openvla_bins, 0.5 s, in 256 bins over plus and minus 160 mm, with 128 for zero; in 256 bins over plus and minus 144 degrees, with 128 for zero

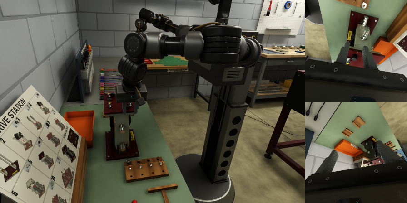R -118 -321 1284, -18 98 -3, 95 17 -26, 100. L -91 36 761, -12 69 71, -97 7 -23, 34. Camera 1394, 4 -90 -43

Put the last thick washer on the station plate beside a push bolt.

128 128 128 128 128 128 231 121 221 158 128 128 128 78
